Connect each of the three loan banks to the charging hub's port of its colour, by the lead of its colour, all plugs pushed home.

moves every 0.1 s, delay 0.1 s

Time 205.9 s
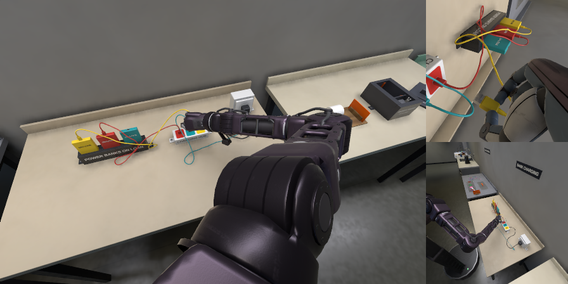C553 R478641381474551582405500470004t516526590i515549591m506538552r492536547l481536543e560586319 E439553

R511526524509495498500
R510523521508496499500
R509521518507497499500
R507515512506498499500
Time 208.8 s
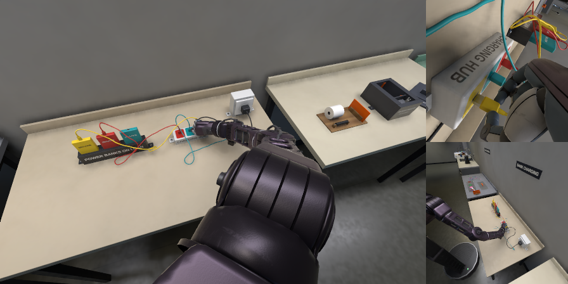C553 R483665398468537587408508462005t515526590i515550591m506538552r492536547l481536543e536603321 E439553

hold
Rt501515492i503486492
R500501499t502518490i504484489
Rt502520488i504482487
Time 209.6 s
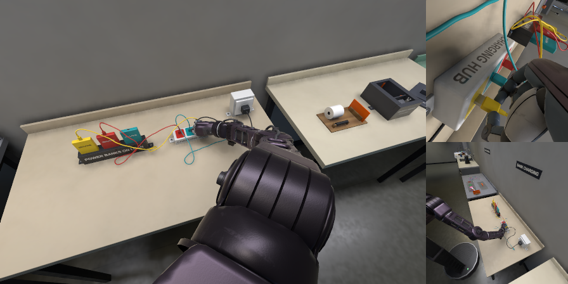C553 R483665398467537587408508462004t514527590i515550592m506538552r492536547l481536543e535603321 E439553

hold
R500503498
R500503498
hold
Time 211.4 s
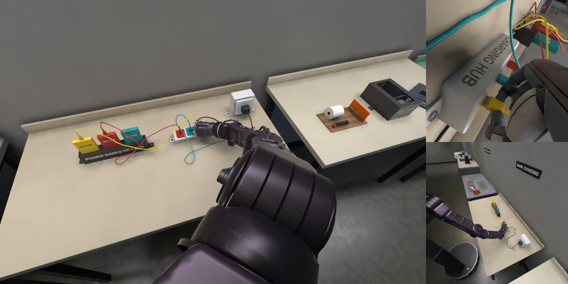C553 R483668400467536587408507462002t511530588i515550591m506538552r492536547l481536543e529605323 E439553

hold
Rt507522486i506477482
hold
hold
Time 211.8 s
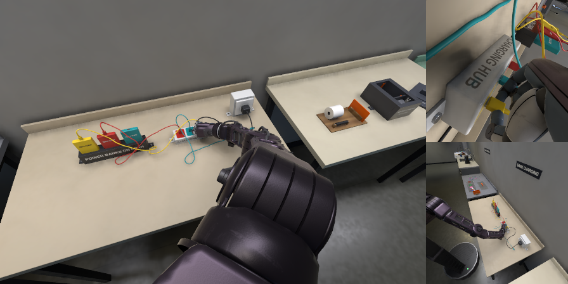C553 R483668400467536587408508462002t512529588i515550591m506538552r492536547l481536543e528605322 E439553

hold
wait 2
R504506499
R505507499
hold
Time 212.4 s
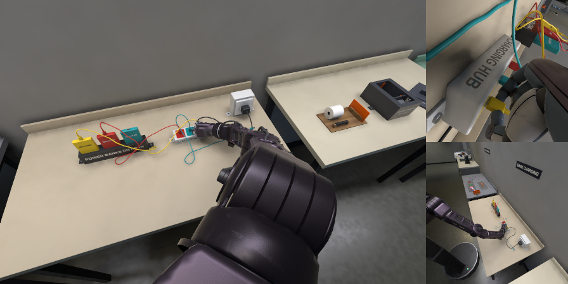C553 R484668400467536587408507462001t512530588i515550591m506538552r492536547l481536543e527605323 E439553

R505508499
R506508499
hold
hold
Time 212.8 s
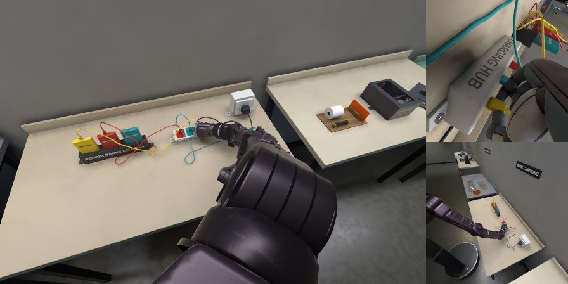C553 R484669400467536587408507462001t511530588i515551591m506538552r492536547l481536543e526605323 E439553

hold
R506507499
R507508499
hold
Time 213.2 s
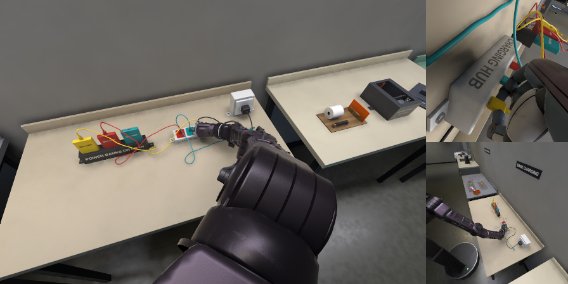C553 R484669400467536587408507462001t511531588i515551591m506538552r492536547l481536543e526605323 E439553

R507508498
hold
hold
hold
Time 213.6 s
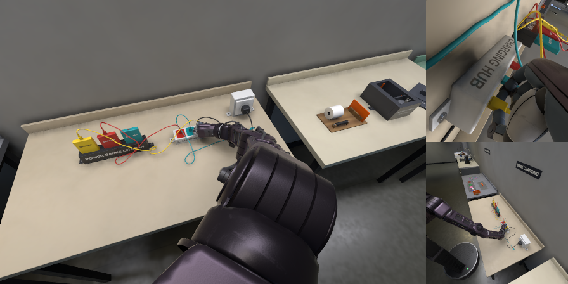C553 R485669400467536587408507462001t511531588i515552591m506538552r492536547l481536543e526605323 E439553

hold
R506508498
R506509498
hold
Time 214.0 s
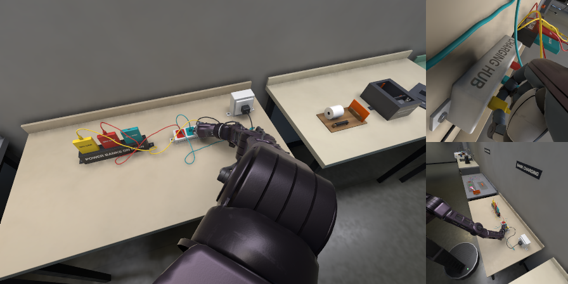C553 R485669400467536587408507462001t511531588i515552591m506538552r492536547l481536543e526605323 E439553

R505509498
hold
hold
R504508498t506516491i505479487
R503506498t502506498i502492497
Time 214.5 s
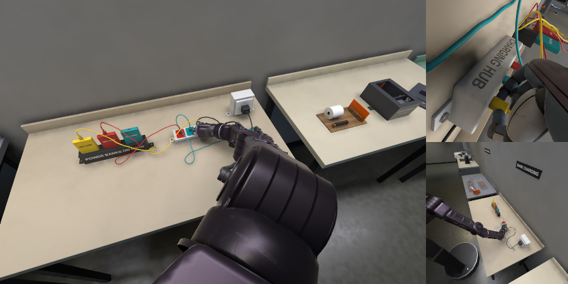C553 R485669400467536587408507462001t511531588i515552591m506538552r492536547l481536543e524605324 E439553

R502504499t500499500i500501500
R501502499t500497500i500502500
R500498499t500495500i499503499
R500495497t501490502i499505499m500499504r500498502l500500501
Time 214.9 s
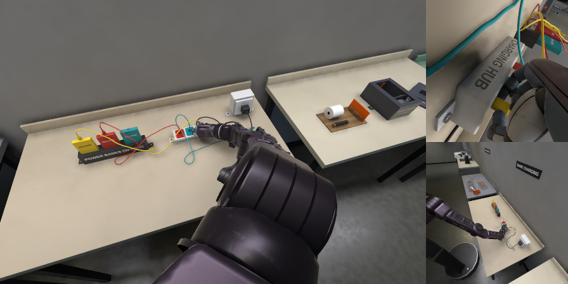C553 R484670399467537587408508462005t510529588i514556592m506538552r492536547l481536543e528605322 E439553

R501492495t502492502i499505499m500499505r500499502l500499503
R502489491t503495502i500503500m500500505r500498505l501498504
R505484484i500499500m500500505r500500504l501498505
R508479477m500500505r500500502
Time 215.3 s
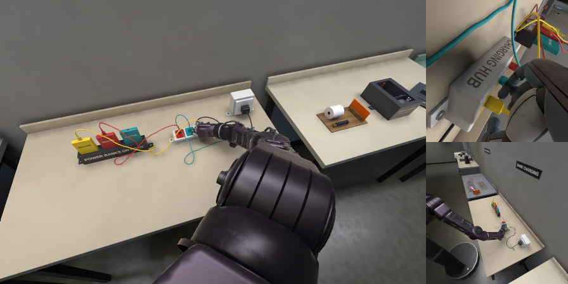C553 R485667397468537587408509462015t512521590i514560591m506537557r492535550l481535545e535604320 E439553

R509477473r500500502l501499502
R509476472t501500500l500500501
R506480476r500500502l500500501
R504485483m500500501r500500502l500500501
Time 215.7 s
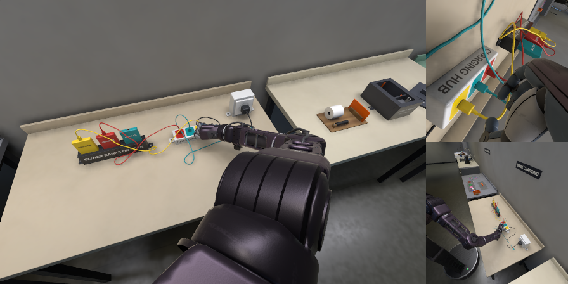C553 R489657386468537587408509462015t514520590i514559591m506537562r492534553l482533549e556597313 E439553

R501492491
R500498497
hold
hold
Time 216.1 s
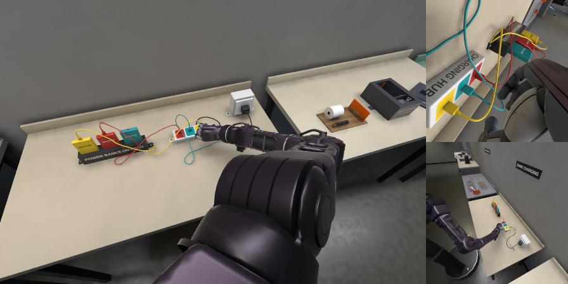C553 R490655383468537587408509462014t514520590i514559591m506537563r492534555l482533550e558596312 E439553

hold
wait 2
R498500499
hold
R499500499
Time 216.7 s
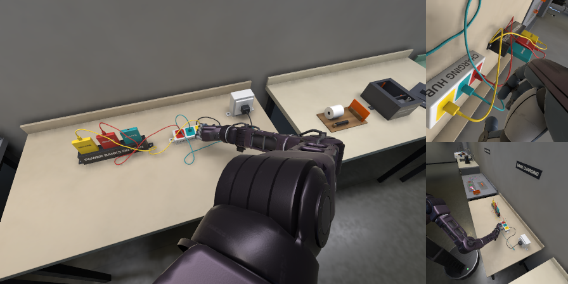C553 R490655383468537587408508462014t514520590i514559591m506537563r492534555l482533550e558597312 E439553

hold
hold
R500500499498503501500t500502500i500498500
R502499499494505503500t500509497i501492497m500500498r500500499l500500499
R504498499489509505500t500504499i500496499m500500499r500499500l501500500
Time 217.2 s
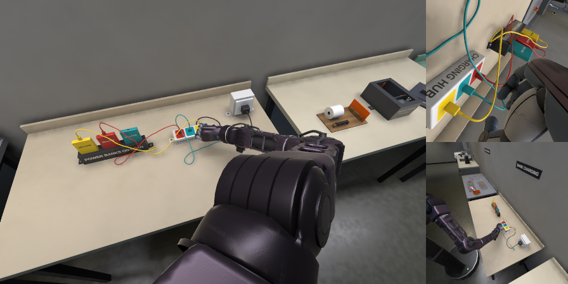C553 R490655383470540587406505465010t514523590i515556591m506537562r492534555l482533550e559597311 E439553

R507498500485512507500t501509497i501492497m500500498r500500498l501500498
R508498500482514508500t500496502i499503502m500500501r500500501l500500501
R509498500481515509500l500500501
R508498500481516509500
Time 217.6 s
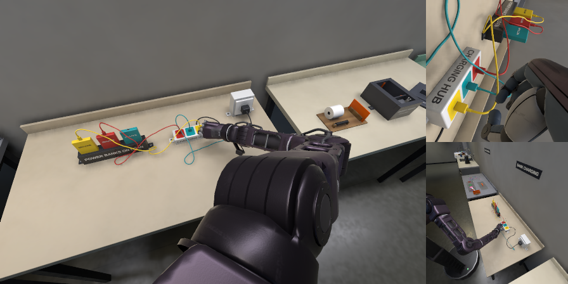C553 R493655383479555581402491481006t514526589i515553590m506537561r492534555l482533550e560595311 E439553

R508497501481516509500
R509498501481515509500i500501500
R509498501482515509500
R509498501481516509500
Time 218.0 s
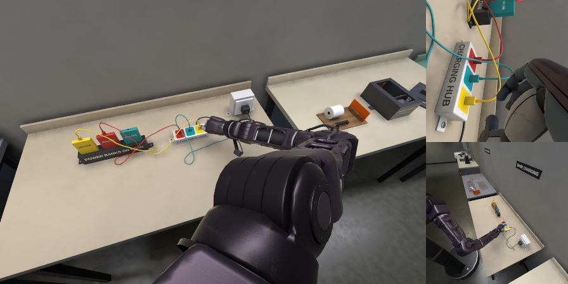C553 R498655383488575565404475511012t514522591i514557591m506537562r492534556l482533550e563591311 E439553

R509498501481516509500
R509498501481515509500
R510499501482515509500
R510498502481515509500
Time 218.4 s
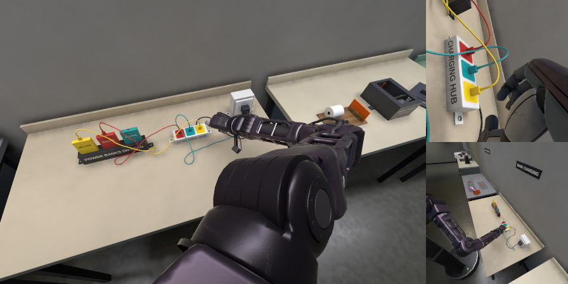C553 R502655383489587547412470536012t514522591i514557591m506537562r492534556l482533550e564588313 E439553

R510499502481515508500
R510501502481515508500
R511504501481516509500
R511508500481516509500
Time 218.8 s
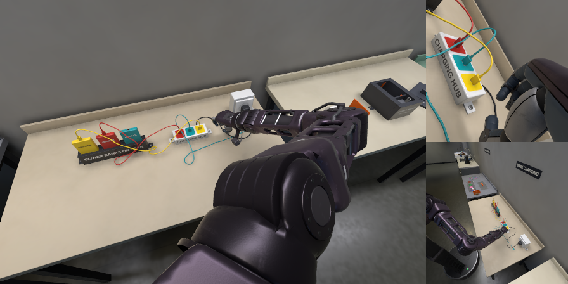C553 R506655383486596525426473562012t514522591i514557591m506537562r492534556l482533550e565581317 E439553

R511512500481515509500
R512515501481515509500
R513515502482515508500
R513514502482515508500
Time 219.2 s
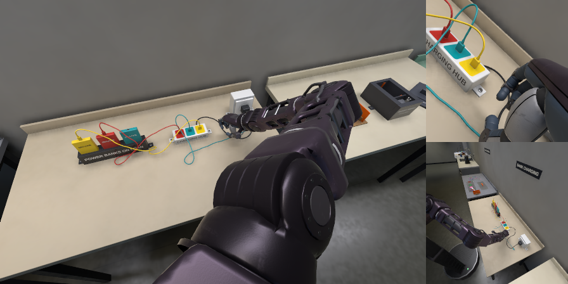C553 R511661383475597502445484582012t514522591i514557591m506537562r492534556l482533550e559573326 E439553

R513513500483514508500
R510510499486511506500
R507508498491507503500
R503504497495504501500
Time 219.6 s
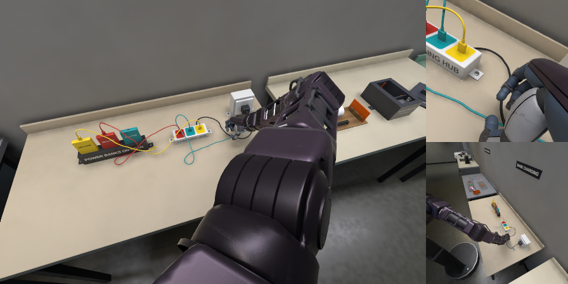C553 R516666384465593487461498592012t514522591i514557591m506537562r492534556l482533550e552572331 E439553

hold
hold
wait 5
R499498498
hold
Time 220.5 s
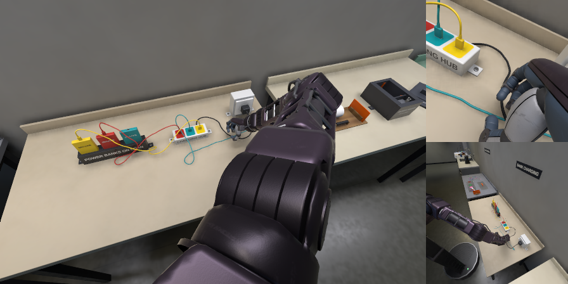C553 R516666383464592485464501593012t514522591i514557591m506537562r492534556l482533550e551572332 E439553

hold
hold
R498502499
R496505500
R493510502
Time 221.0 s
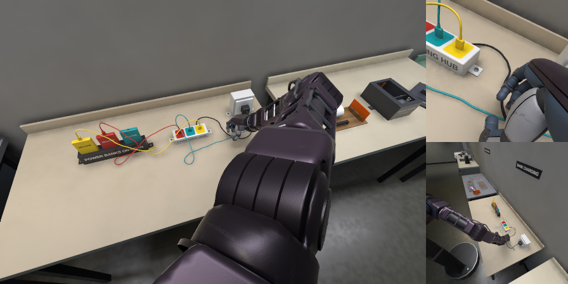C553 R516667383464592485463501593012t514522591i514557591m506537562r492534556l482533550e551574331 E439553

R490515504501500500500
R488518505
R487519505
R489517505
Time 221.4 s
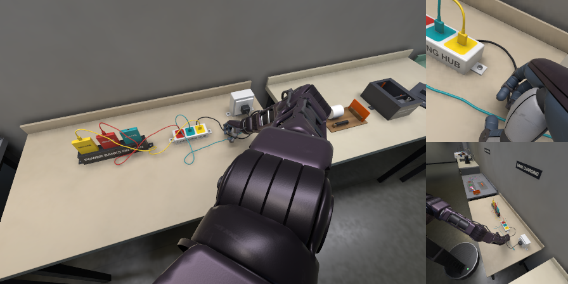C553 R513672385464592486463500593012t514522591i514557591m506537562r492534556l482533550e547580331 E439553

R492514503
R496511501500500500500
R498509499
R499506499
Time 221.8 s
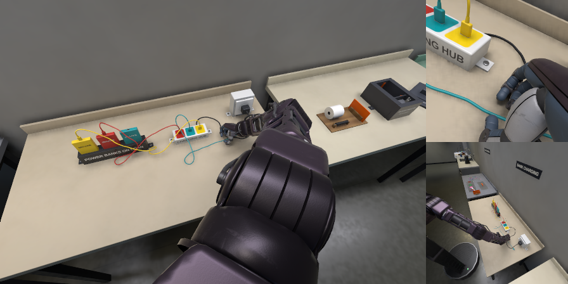C553 R510679387464592486463500593012t514522591i514557591m506537562r492534556l482533550e541589329 E439553

R500503498
R499502498
hold
hold
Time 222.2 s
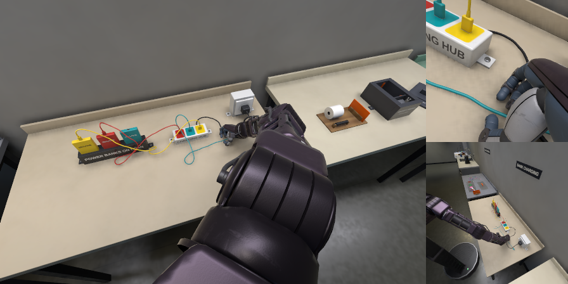C553 R509680387464592486463500593011t515522590i514557591m506537562r492534556l482533550e539591329 E439553

Rt500505501i500496501
hold
Ri501495500
Ri500495500
Rt499501500i500495500
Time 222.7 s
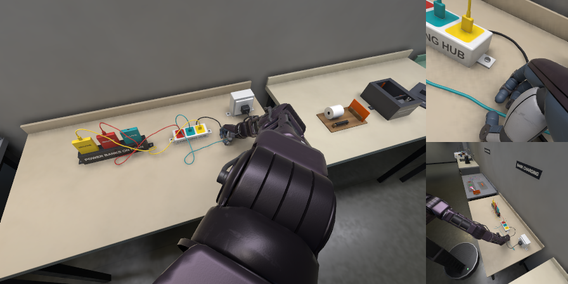C553 R509680387464592486463500593005t515527590i515552591m506537562r492534556l482533550e539591329 E439553

Rt499496500i500495500
Rt499496500i501495500
Ri500496500
Ri500496501
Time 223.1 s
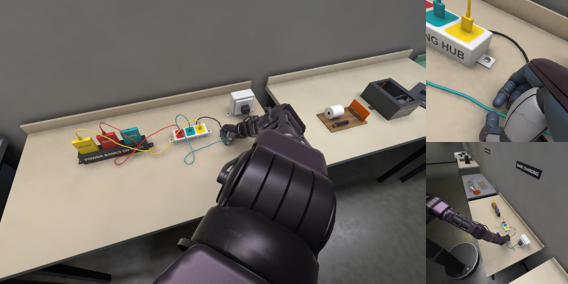C553 R509680387464592486463500593003t515525590i516546591m506537562r492534556l482533550e539591329 E439553

Ri500496500
Ri500496500
R500501498i501496499
Rt500502500r500500499l500500499
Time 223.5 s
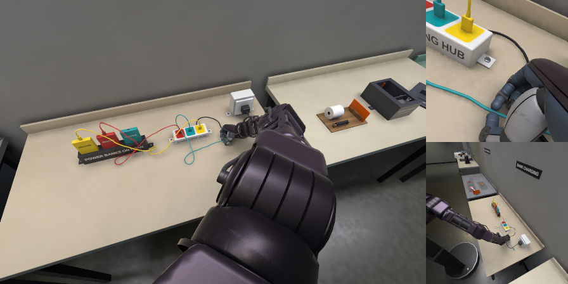C553 R509680387464592486463500593001t515525589i516540591m506537562r492534556l482533550e539591329 E439553

Rt500506499i501496497m500500497r500500497l500500498
Rt500510497i501494495
Rt500509497i501494495m500500497r500500498l501500498
R499500498t500509497i501493495m500500497r500500498l501501498
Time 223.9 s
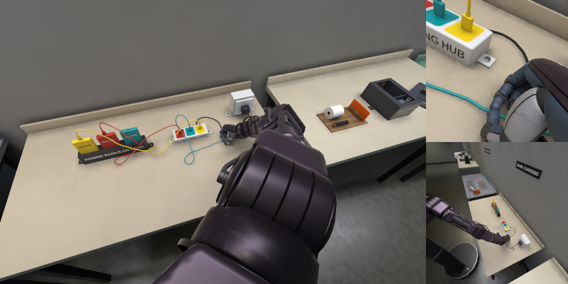C553 R509681387464592486463500593000t516528589i517539590m506537559r492534553l482533548e539591329 E439553

R499499498r500500498
R497498497t500509497m500500497r500500498l500500498
R493497495r500500498l500500498
R487497492501499500500m500500497r500500498
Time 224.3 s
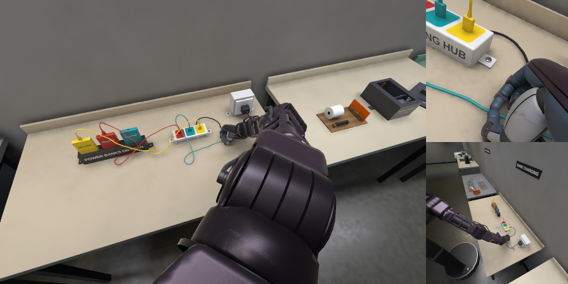C553 R508680386464592486463500593000t515529590i517539591m506537556r492534551l482534546e540590329 E439553

R481497489500498500500t500506498i501494496r500500498l500500498
R477497486500497500500t500504499i501496497m500501498r500501498
R475498484500497500500l500501499
R476499481501496500500m500500501
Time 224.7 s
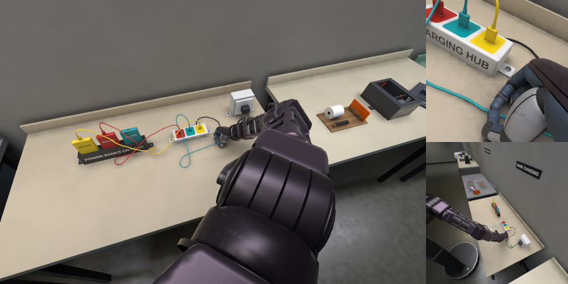C553 R500679382464592485460500592000t515529590i516539591m506538553r492535548l482534544e542588329 E439553

R478499478501494499500
R481499476501493499500
R484499474500492499500r500501501
R487500472500493499500
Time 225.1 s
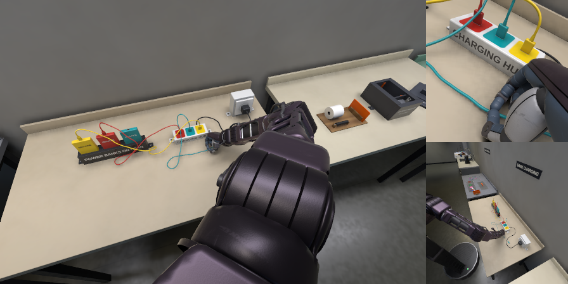C553 R493679374467593483453499588000t515529590i516539591m506537554r492535548l482535544e544588328 E439553

R491499471501494499500
R495499471501495499500
R498499473501497499500
R500499479500498499500
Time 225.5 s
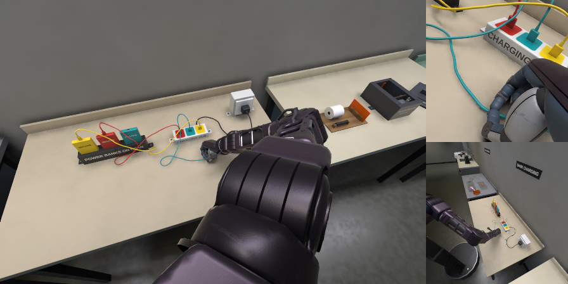C553 R490679363470594481446499584000t515529590i516539591m506537555r492536549l482535544e550589324 E439553

R500500485
R500500492500499500500
hold
hold
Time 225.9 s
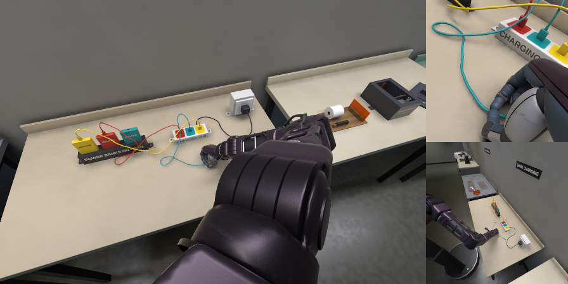C553 R490679357471594481444500583000t515529590i516539591m506537555r492536549l482535544e554591321 E439553

hold
hold
hold
R499500500
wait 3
R500500495500500499500
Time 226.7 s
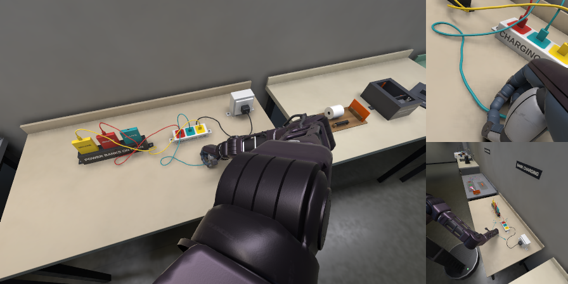C553 R490680358471594481444500583000t515529590i516539591m506537555r492536549l482535544e553591321 E439553

R501500490501500499500
R502500483501501499500
R505499476501502498500
R509499470501505498500
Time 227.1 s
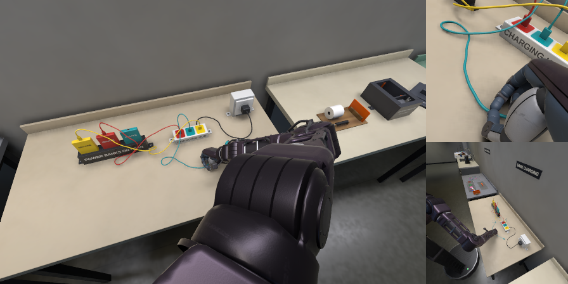C553 R491680353472594482445500584000t515529590i516539591m506537555r492536549l482535544e556592317 E439553

R513500466501507498500
R518500466501511498500t500505498
R521500469501513499500t500504498
R525500474501515499500t500505498
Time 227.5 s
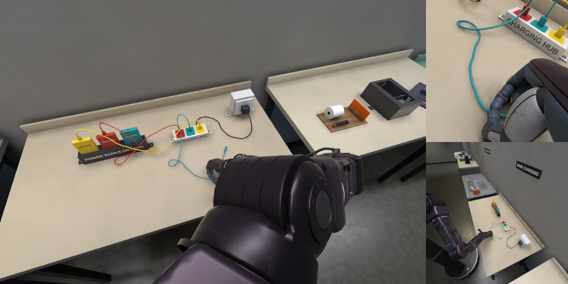C553 R498679339472595487458500591000t515529590i516540591m506537555r492536549l482535544e567600295 E439553

R527500479500517499500t500506498i501494496m500500499r499500499
R530500484500518499500t500505498i501495496
R532500488500518500500i501494496e506502457
R533501490500518500500t500506497i501493495m500501499r500500499e504501460
